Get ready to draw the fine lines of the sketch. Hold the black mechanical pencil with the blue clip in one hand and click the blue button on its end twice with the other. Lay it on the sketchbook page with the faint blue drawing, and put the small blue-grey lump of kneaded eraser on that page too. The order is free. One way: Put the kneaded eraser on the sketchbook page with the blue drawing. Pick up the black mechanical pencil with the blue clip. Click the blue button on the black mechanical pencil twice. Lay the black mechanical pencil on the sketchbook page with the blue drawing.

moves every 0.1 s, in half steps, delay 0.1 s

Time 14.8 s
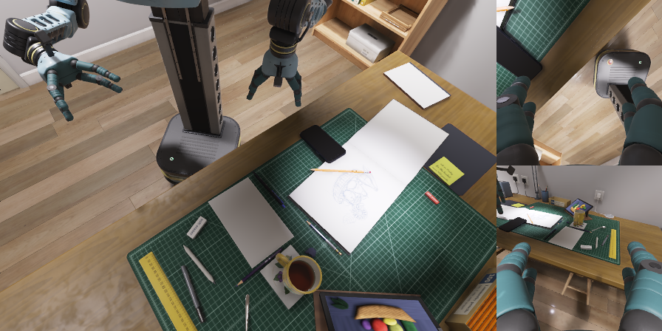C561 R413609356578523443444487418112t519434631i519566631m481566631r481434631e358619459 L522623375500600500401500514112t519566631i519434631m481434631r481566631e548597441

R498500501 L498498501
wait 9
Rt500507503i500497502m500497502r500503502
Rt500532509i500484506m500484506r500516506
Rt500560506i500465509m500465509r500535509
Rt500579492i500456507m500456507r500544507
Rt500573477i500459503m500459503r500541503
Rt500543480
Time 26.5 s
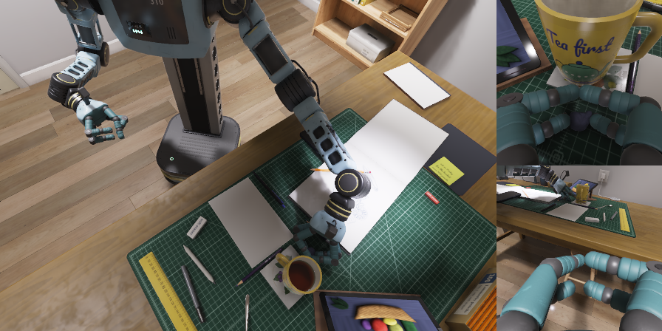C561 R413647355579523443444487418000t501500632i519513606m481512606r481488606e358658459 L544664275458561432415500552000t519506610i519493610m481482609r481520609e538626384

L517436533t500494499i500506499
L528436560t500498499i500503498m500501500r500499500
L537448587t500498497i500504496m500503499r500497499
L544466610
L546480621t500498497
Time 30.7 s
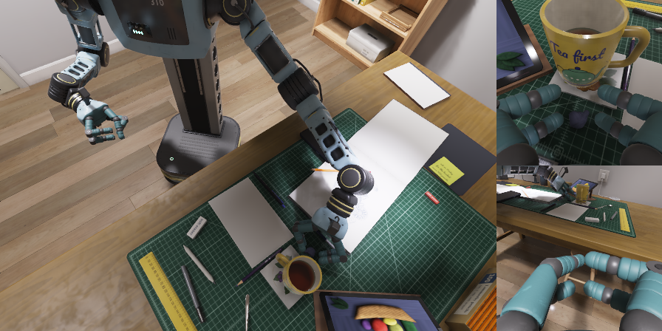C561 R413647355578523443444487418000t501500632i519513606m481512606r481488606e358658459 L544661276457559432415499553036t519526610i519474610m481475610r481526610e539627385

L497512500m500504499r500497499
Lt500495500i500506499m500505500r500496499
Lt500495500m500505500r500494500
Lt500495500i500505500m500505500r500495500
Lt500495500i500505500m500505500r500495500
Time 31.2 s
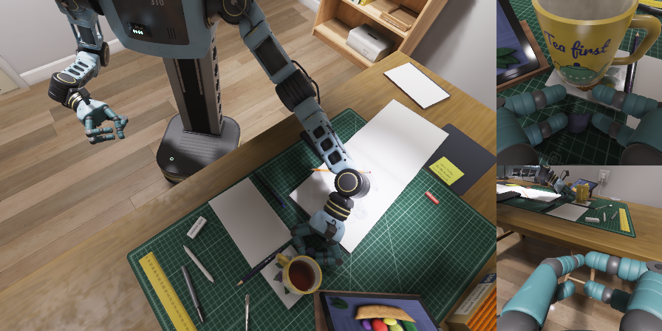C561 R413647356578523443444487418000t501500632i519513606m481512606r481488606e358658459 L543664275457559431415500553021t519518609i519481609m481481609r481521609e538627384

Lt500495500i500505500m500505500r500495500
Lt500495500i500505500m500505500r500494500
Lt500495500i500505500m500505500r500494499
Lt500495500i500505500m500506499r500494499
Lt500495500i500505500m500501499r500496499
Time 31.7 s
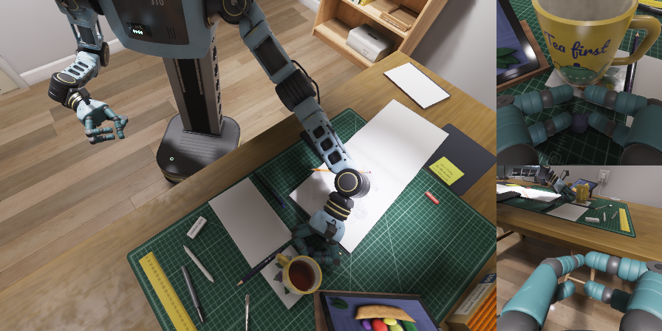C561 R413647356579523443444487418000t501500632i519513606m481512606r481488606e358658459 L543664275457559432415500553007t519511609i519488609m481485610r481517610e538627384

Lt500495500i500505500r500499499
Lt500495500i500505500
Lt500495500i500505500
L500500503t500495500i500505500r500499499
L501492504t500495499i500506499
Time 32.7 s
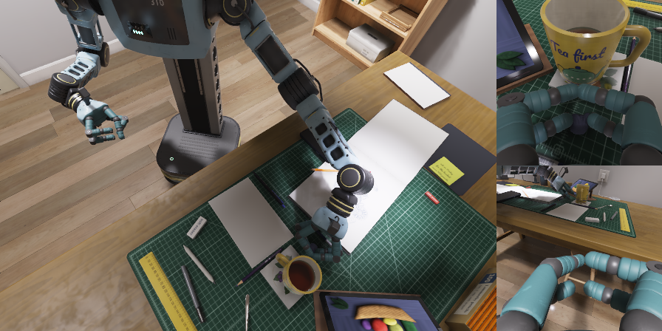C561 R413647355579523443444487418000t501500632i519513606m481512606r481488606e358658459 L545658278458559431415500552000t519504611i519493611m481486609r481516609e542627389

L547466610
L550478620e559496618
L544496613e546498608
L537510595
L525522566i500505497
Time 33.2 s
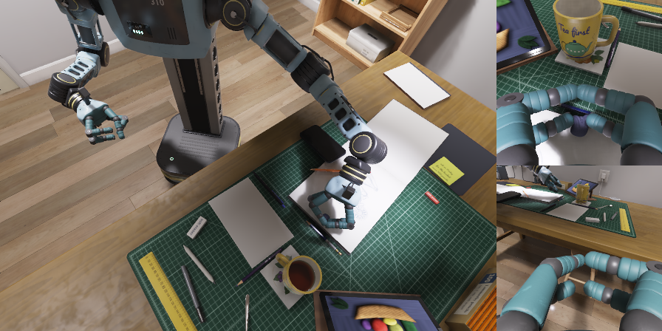C561 R413647356579523443444487418000t501500632i519513606m481512606r481488606e358658459 L554653298458559431414500552000t519504610i519492611m481486609r481516609e553627409

L515526539m500502499
L506522519
hold
hold
hold
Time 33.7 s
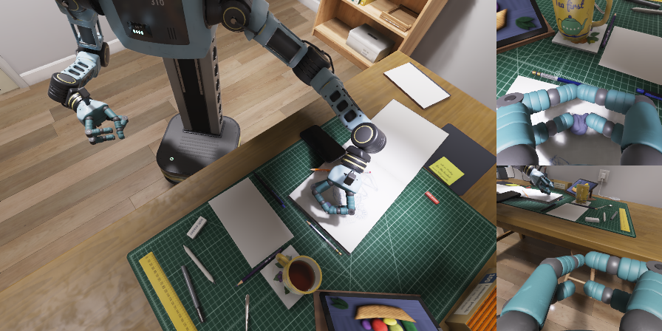C561 R413647355579523443444487418000t501500632i519513606m481512606r481488606e358658459 L557658304457559431415500552000t519504610i519492611m481487609r481515609e553629413

hold
L500504503
L500508503
L498514501
L498514501
L498510501t500501498i500501497m500500499r500500499
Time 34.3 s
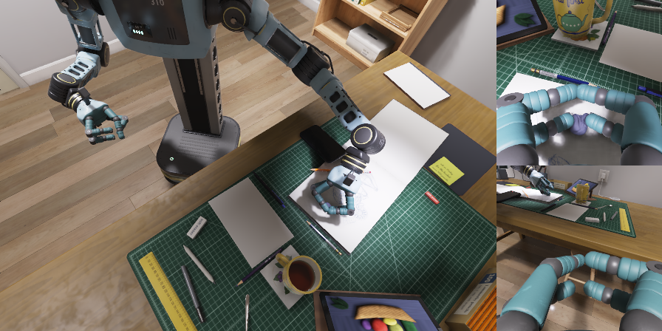C561 R413647356578523443444487418000t501500632i519513606m481512606r481488606e358658459 L557659304457559431415500552000t519504610i519492611m481487609r481515609e552630413

Lt500510499i500493498m500496500r500503500
Lt500512498i500488498m500494500r500505500
Lt500513499m500494500
Lm500496500
hold
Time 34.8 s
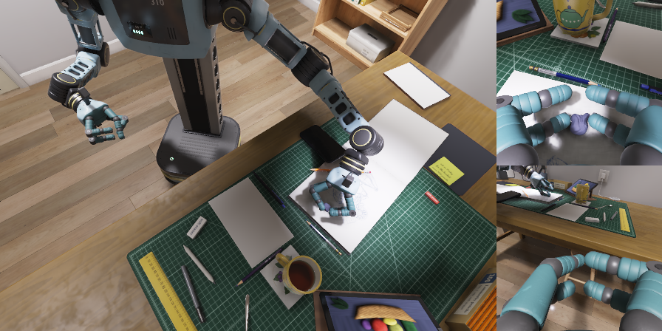C561 R413647356578523443444487418000t501500632i519513606m481512606r481488606e358658459 L557661304457559431415500552019t519517609i519482609m481481609r481519609e552630413

hold
hold
L497488503
L497476503
L492456507499502498500
L485442510499504496500
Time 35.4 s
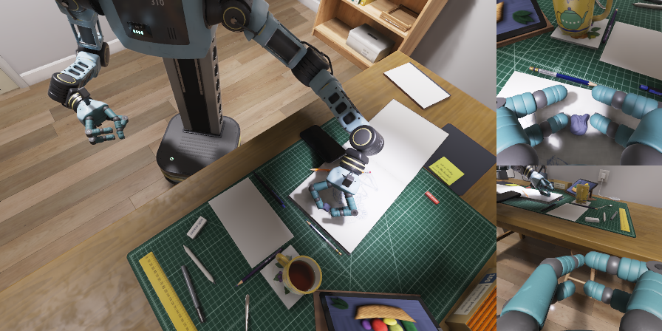C561 R413647356578523443444487418000t501500632i519513606m481512606r481488606e358658459 L557659304457559431415500552023t519520609i519480609m481480609r481520609e553630413

L479446515499514490500t500499500i500502499m500502499r500498499
L472460516500526484500t500500501i500500501m500501500r500500501
L469476519502536480500t500499499i500502499m500502499r500498499
L464486520502542475500t500499499m500502499
L464494523502544475500t500499500i500501500m500501500
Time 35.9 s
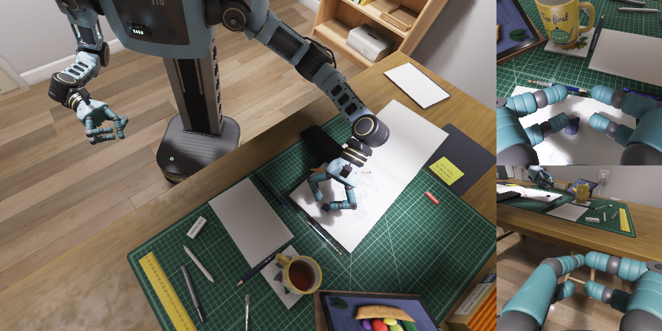C561 R413647356578523443444487418000t501500632i519513606m481512606r481488606e358658459 L552651307454563437423506563022t519519608i519481609m481481608r481519609e555625414

L464496523502544472500t500499500i500501500m500501500r500499500
L464498523502544475500i500501500r500499500
L466498521502544472500t500500501i500500501m500500501r500500501
L467498520503544473500
L469498519502544472500
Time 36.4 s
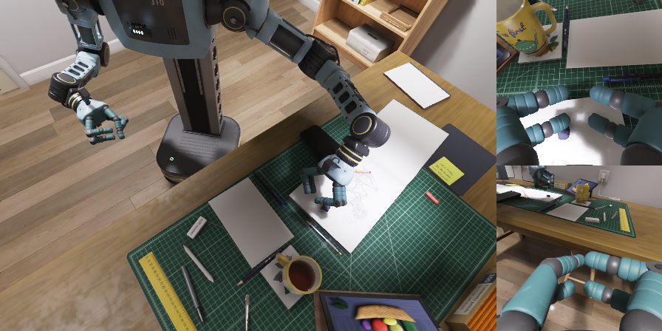C561 R413647356578523443444487418000t501500632i519513606m481512606r481488606e358658459 L546651311450572452446518582020t519518609i519482609m481482609r481518608e557621411

L469498519503544473500
L469498519502546475500
L469498519502544475500
L470500518501544473500
L470500518502544472500
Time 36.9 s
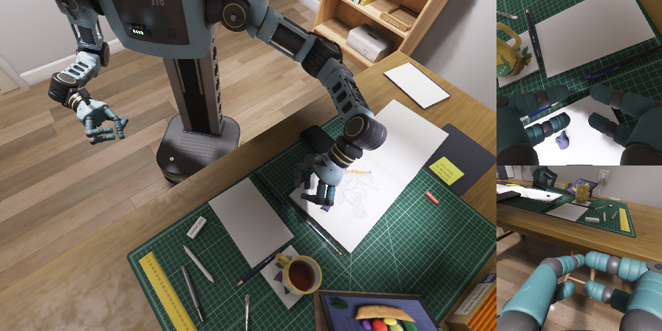C561 R413647356578523443444487418000t501500632i519513606m481512606r481488606e358658459 L540651314452582468476524594020t519518609i519482609m481482609r481518609e557617407

L470502518502544472500
L470502518502544472500
L470502518503544473500
L470504518503544473500
L469504519502544475500
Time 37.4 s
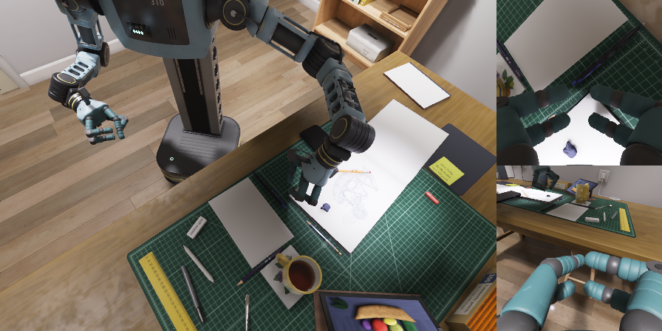C561 R413647356578523443444487418000t501500632i519513606m481512606r481488606e358658459 L534652318461590482509524597020t519518609i519482609m481482609r481518609e556615403

L469504519501544473500
L469504519501544473500
L467506517502544472500
L466508519502544472500
L464510520503544473500
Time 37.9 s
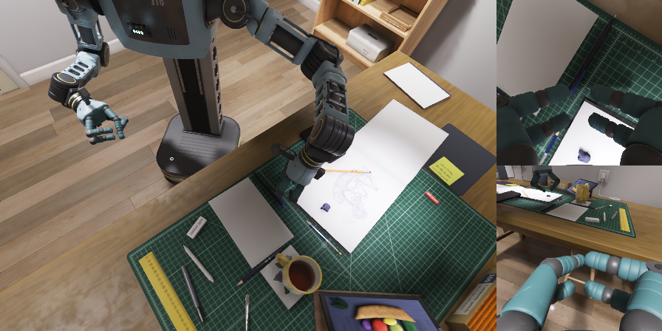C561 R413647356578523443444487418000t501500632i519513606m481512606r481488606e358658459 L529654321474596492540518590020t519518609i519482609m481482609r481518609e555615399

L463510521503544473500
L461512523502544475500
L461514523502544475500
L463516521500540476500
L466514521502536477500
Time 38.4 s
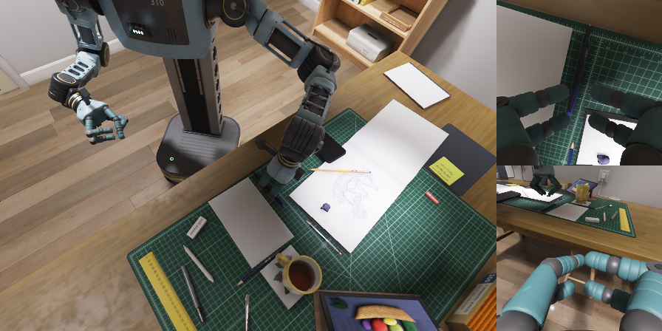C561 R413647356578523443444487418000t501500632i519513606m481512606r481488606e358658459 L522657325490600499567507574020t519518609i519482609m481482609r481518609e553617396

L472512516501526483500
L478508514501518489500
L487504509500510494500
L494502505500506497500
hold
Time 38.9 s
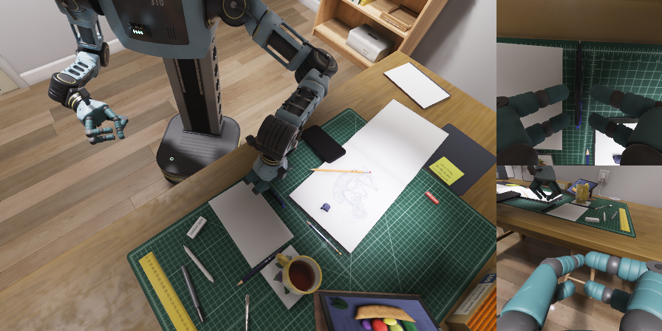C561 R413647356578523443444487418000t501500632i519513606m481512606r481488606e358658459 L518659327500600500578500563020t519518609i519482609m481482609r481518609e551618395

hold
hold
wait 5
L500506503
L501514502
L500528500
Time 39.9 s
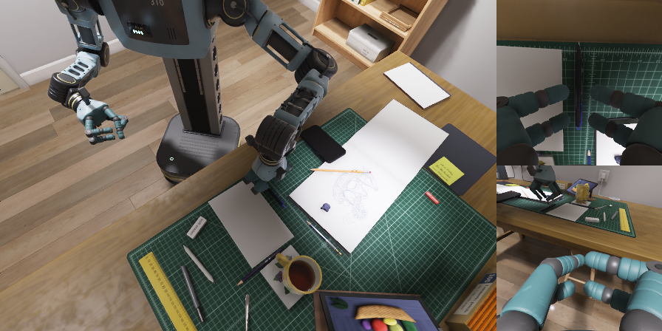C561 R413647356578523443444487418000t501500632i519513606m481512606r481488606e358658459 L518660328500600500578500562020t519518609i519482609m481482609r481518609e551618395

L500538500
L498542501
L498540501
L500532503
L498526501t500495500i500505500m500505500r500495500
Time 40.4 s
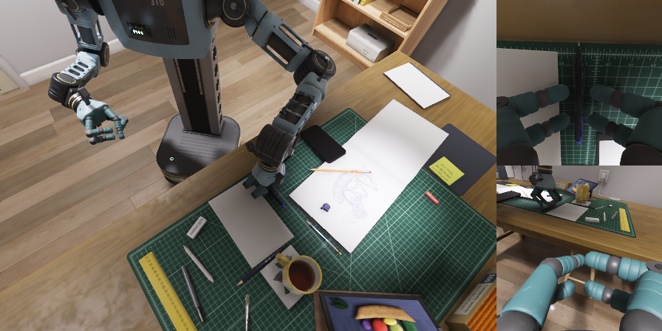C561 R413647356578523443444487418000t501500632i519513606m481512606r481488606e358658459 L518667327500600501578500562020t519518609i519482609m481482609r481518609e551620396

L498518501
Lt500495500i500505500m500505500r500495500
Lt500495500i500505500m500505500r500495500
Lt500495500i500505500m500505500r500495500
Lt500495500i500505500m500505500r500495500
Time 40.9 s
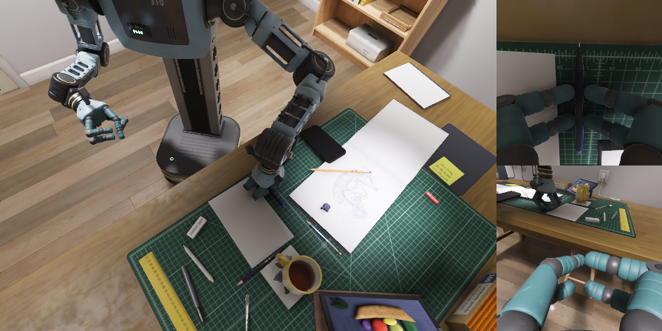C561 R413647356579523443444487418000t501500632i519513606m481512606r481488606e358658459 L518669327500600500578500562006t519511609i519489609m481489609r481511609e551621396

Lt500499500i500501500m500505500r500495500
Lt500498498i500504497m500504497r500496497
hold
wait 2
L500498503
L500496503
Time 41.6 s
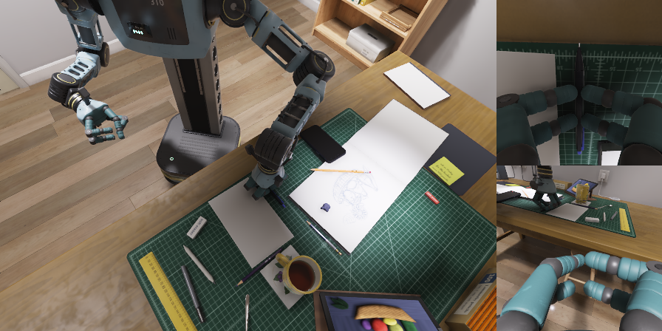C561 R413647356578523443444487418000t501500632i519513606m481512606r481488606e358658459 L518670327500600500578500562003t519509609i519490608m481491608r481510608e551621396

hold
L498494501
L498492501
L498490501
L498480501
L498468501
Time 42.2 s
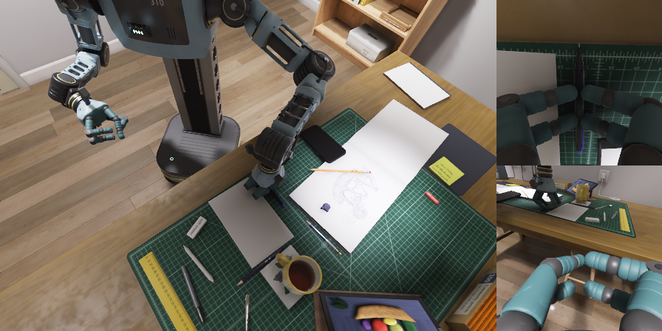C561 R413647356578523443444487418000t501500632i519513606m481512606r481488606e358658459 L518668327500600500578500562003t519509609i519490608m481491608r481510608e551620396

L494456500499502498500
L489452496499506498500
L482454494495516494500
L478460493492526491500
L474466491488536489500
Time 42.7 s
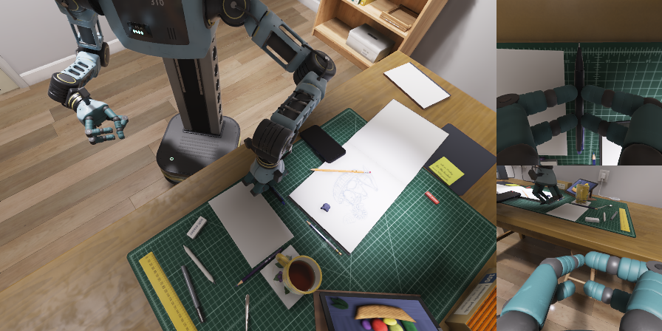C561 R413647356578523443444487418000t501500632i519513606m481512606r481488606e358658459 L516660326502600498582499557003t519509609i519490608m481491608r481510608e550619394

L470472489485540486500
L467476489485544486500
L467476489484546485500
L468478488484546485500
L470478489484546485500
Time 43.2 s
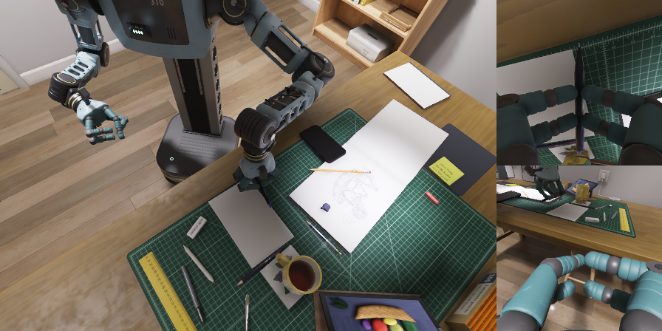C561 R413647356578523443444487418000t501500632i519513606m481512606r481488606e358658459 L511656324509599488594496535003t519509609i519490608m481491608r481510608e549619392

L471480491483546486500
L474482491483546486500
L474482491483546486500
L474484491484546485500
L474484491484546485500
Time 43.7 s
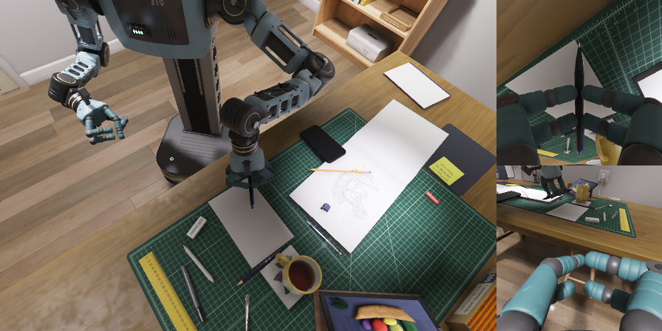C561 R413647356579523443444487418000t501500632i519513606m481512606r481488606e358658459 L506652321513595472599487503003t519509609i519490608m481491608r481510608e549618391

L475484492484546485500
L475484492484546485500
L475486492484548485500
L477486491483548486500
L477486491484548485500
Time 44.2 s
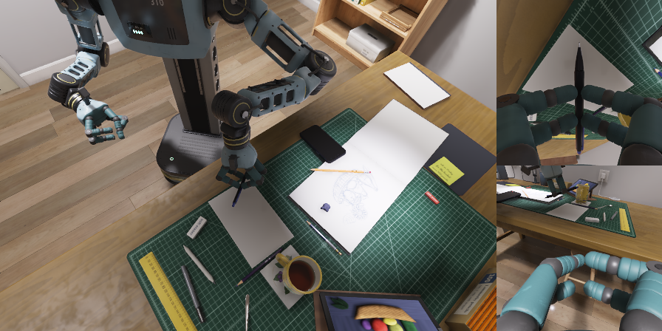C561 R413647356579523443444487418000t501500632i519513606m481512606r481488606e358658459 L501649319512590459594476474003t519509609i519490608m481491608r481510608e550617391

R502498499 L477486491483546486500
R505494493500498500500 L475486492484546485500
R511490485501496502500 L474486491483546486500
R518484474503494503500 L474486491484546485500
R526480462504492505500 L474486491484546485500
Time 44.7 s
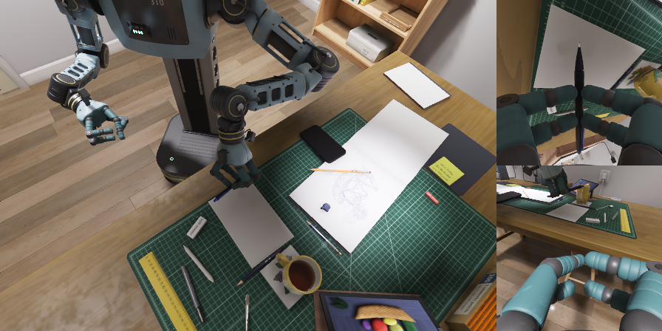C561 R414646354579524444446487417000t501500632i519513606m481512606r481488606e358658455 L496647316506584446579463451003t519509609i519490608m481491608r481510608e551615393

R532474451505488506500 L475486490484546485500
R539468441505482506500 L474488491483546486500
R545464433509478508500 L474488488483546486500
R548460427511476509500 L472488489483546486500
R550458426511474509500 L472486489483548483500
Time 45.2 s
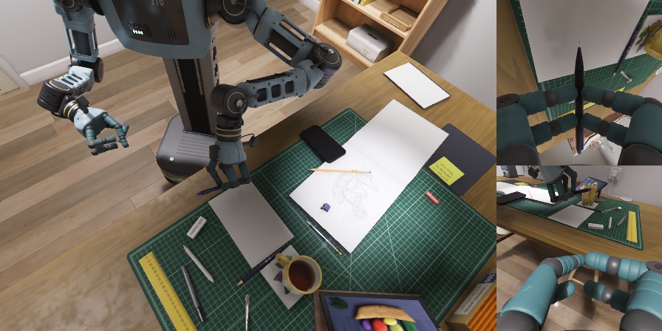C561 R422641342584530455456489411000t501500632i519513606m481512606r481488606e358659433 L491644314496578437557450435003t519509609i519490608m481491608r481510608e553613394

R551456425509474511500 L471486488484548485500
R553458426509476511500 L471486488483546486500
R557460428509476511500 L470486486483546486500
R559464428511474509500 L467486486483546486500
R565468431511474509500 L466484485484546485500
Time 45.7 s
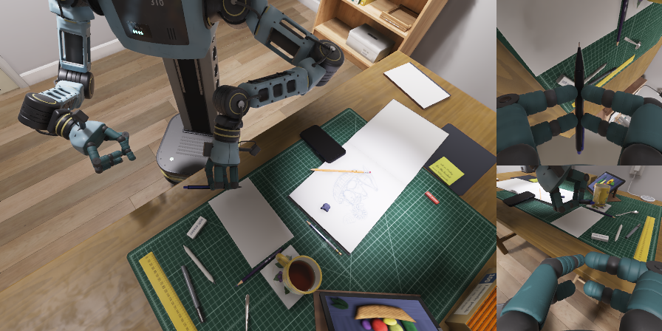C561 R432634328588538472473493404000t501500632i519513606m481512606r481488606e362650407 L485642311484572432529438427003t519509609i519490608m481491608r481510608e554612395

R566474436511474509500 L466484485484546485500
R567480446509476511500 L466484485485542486500
R564486455508478509500 L468486488487536488500
R559494468507482508500 L474488491489528491500
R550498478505486506500 L481490493492520494500
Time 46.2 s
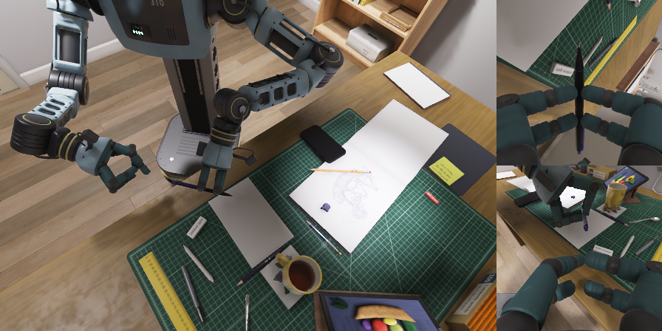C561 R445630317589545489489498401000t501500632i519513606m481512606r481488606e372635390 L479639308472568432504430429003t519509609i519490608m481491608r481510608e553612394

R538502489504490505500
R526502494 L492496499497506500500
L496498501
hold
hold
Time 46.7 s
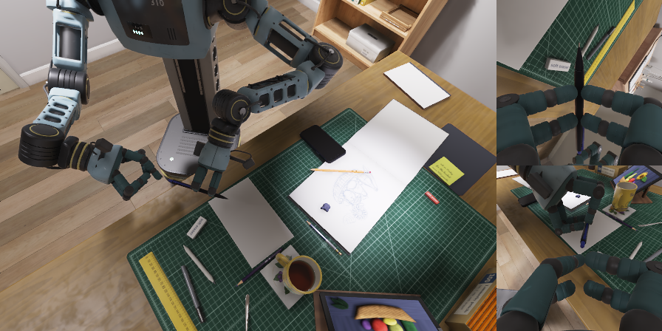C561 R451631315588547494494500400000t501500632i519513606m481512606r481488606e377631386 L477639307469566432499428430003t519509609i519490608m481491608r481510608e553612393

hold
hold
hold
R498498504
hold
R497498505
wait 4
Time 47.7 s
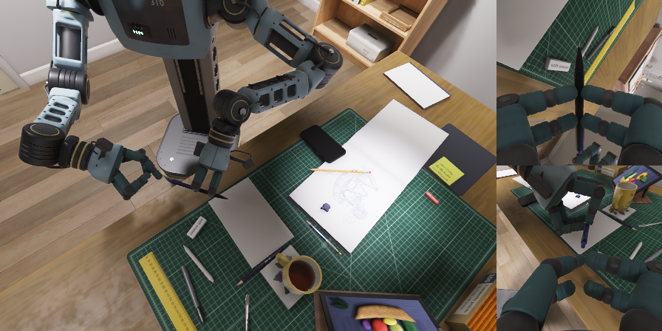C561 R450631316588547494493500400000t501500632i519513606m481512606r481488606e376631386 L477639307469566432499428430003t519509609i519490608m481491608r481510608e553612393

R510500497
R520502493
R528502492
R528504492
R525502495
R520502496
